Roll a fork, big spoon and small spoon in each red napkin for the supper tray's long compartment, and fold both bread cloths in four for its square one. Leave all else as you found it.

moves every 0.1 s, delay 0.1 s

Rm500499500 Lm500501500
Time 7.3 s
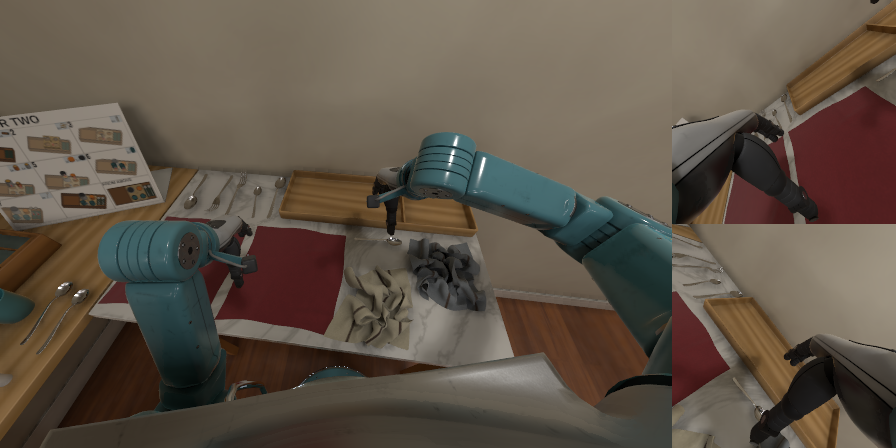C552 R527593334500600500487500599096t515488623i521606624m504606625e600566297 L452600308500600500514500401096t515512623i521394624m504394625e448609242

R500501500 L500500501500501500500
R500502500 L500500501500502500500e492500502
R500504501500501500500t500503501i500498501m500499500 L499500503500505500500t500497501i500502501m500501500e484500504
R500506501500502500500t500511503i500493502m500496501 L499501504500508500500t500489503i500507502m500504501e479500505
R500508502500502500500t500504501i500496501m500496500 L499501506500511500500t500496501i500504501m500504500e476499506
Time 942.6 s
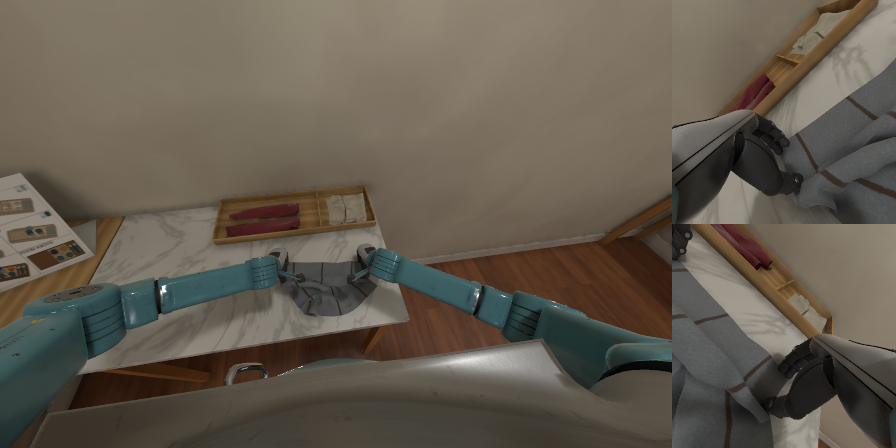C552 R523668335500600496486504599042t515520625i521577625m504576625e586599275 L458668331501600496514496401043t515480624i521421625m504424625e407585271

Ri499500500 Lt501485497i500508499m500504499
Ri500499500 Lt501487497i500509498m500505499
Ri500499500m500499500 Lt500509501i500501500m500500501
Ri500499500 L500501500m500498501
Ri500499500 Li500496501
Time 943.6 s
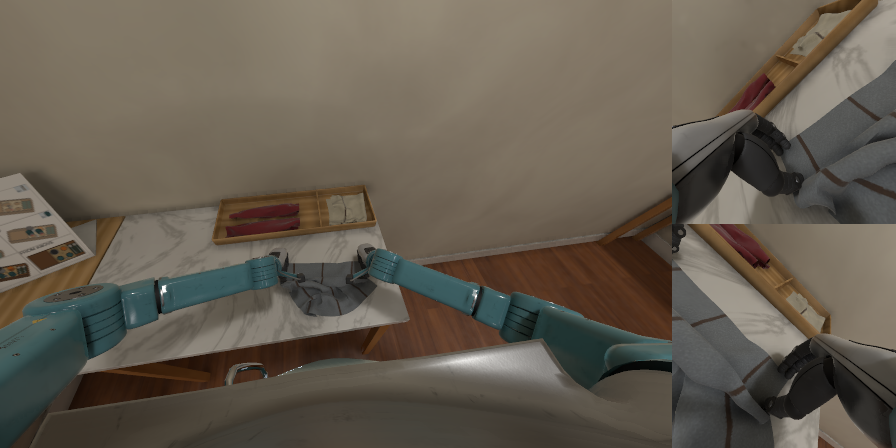C552 R523668335500600496490504599041t515519625i521575625m504575625e585599274 L458668331501600497514497401040t515481624i521426626m504426625e407585271

R499502499503502500500 L500503499504500501500e500501499
R500502499502500500500 Li500498500
R500502500t501501500 Lt500499500i500502500m500501500
R500502501t501506499i500496500m500498500e501499503 L499502501t500493499i500506499m500503499
R500502502t501512498i500493499m500497499 L499502502t501486498i500511498m500505499
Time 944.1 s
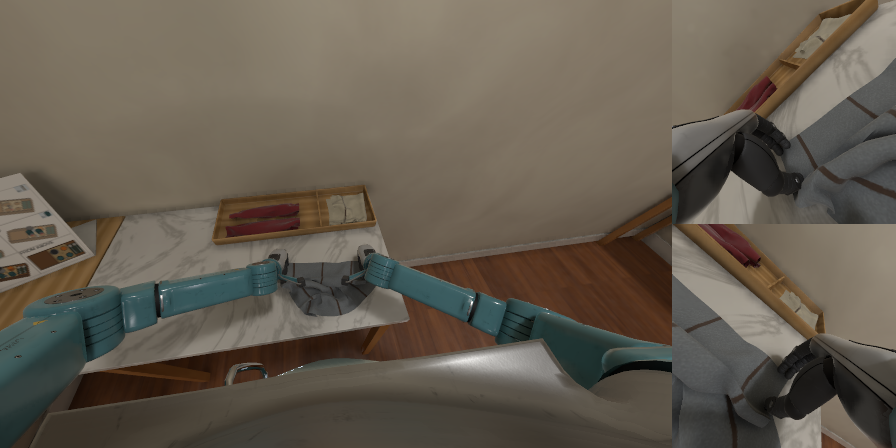C552 R522668335499600500496500600040t514520625i521574625m504575625e584601272 L458668331500600501514501401041t515481624i521425626m504425626e407586271

Rt502515497i500491498m500496499 Lt501483496i500512497m500506498
Rt502516497i500490498m500494499 Lt501483496i500512497m500507498
R500501502t501510498 L500501501t501490498i500507499m500505499
Rt500502500i500498500 L500500502t500500501i500501501m500502501
Rt499497502i500501501m500498501 Lt499505502m500501501
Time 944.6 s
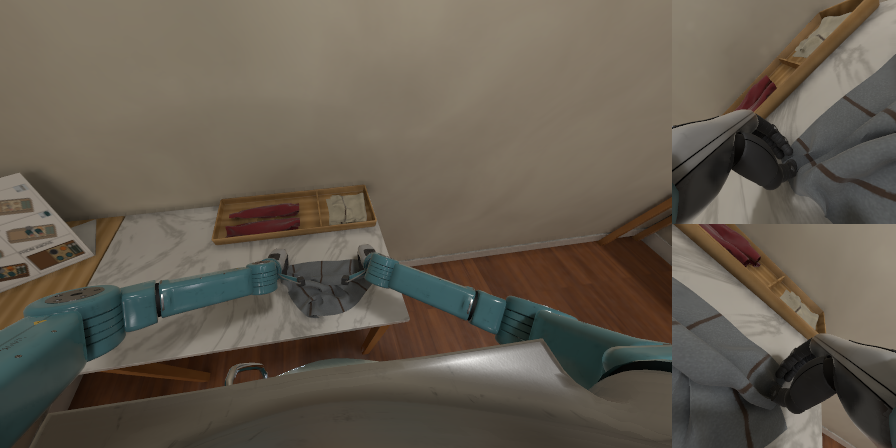C552 R522668336500600500496500600013t517538621i521562623m504568624e584600273 L458668332500600501514501401008t516461620i521441623m504434623e407586271

R500500501
R500500502t499494502i500503501m500500501 L500500501t499506502i500496501m500499501
Rt499491502i500505501m500502501 Lt499508502i500493501m500497501
Rt499489501i500506501 Lt500509502i500492501m500496501
Rt499492501i500502501m500501500 L500501501t500506501i500495501m500498501
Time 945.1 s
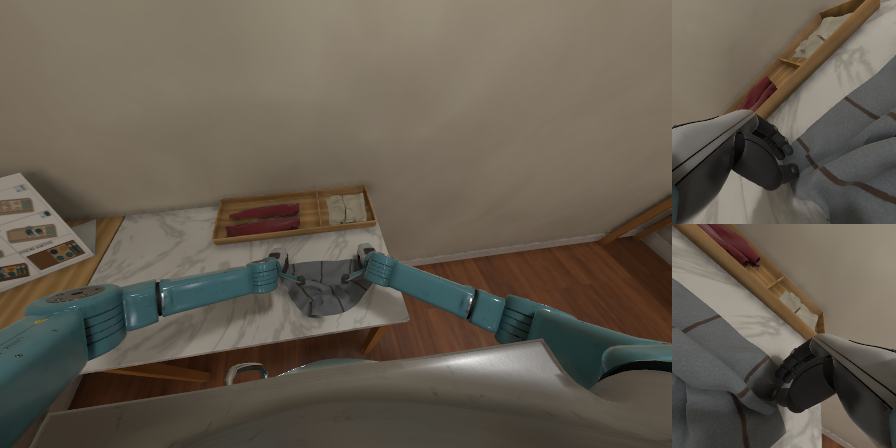C552 R522668336500600500496500600018t516533623i521565625m504567625e584600274 L458668332500600501514501401017t515468623i521437624m504434624e407586271

R500502501t500494501m500499500 L499501501t500504501i500498501
R500502502t500496501m500499500 L499501501t500503501
Rt500496501 L499502501t500503501
Rt500499500i500499500 L500502501t500500501
R500502501t501508498i500494498m500498499 L500502501t501491498i500505499m500503499
